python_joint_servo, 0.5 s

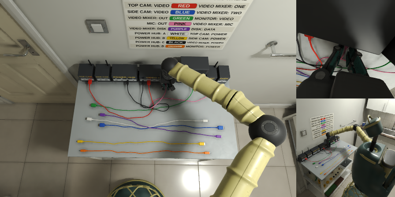R joints 104 41 62 90 -79 -71 48, 826 -238 46, 1 0 -100, -5 -100 0, 17. Torso joints 610. Base. Camera 371 -115 1119, 33 -1 -94, -4 -100 0
arm.servo_j([1.818, 0.711, 1.080, 1.579, -1.385, -1.246, 0.846])
arm.gripper.move(0.017)
torso.move(0.610)
base.move(0.000, 0.000, 0.000)

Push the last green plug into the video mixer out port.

arm.servo_j([1.867, 0.694, 1.109, 1.666, -1.373, -1.287, 0.825])
arm.gripper.move(0.036)
torso.move(0.611)
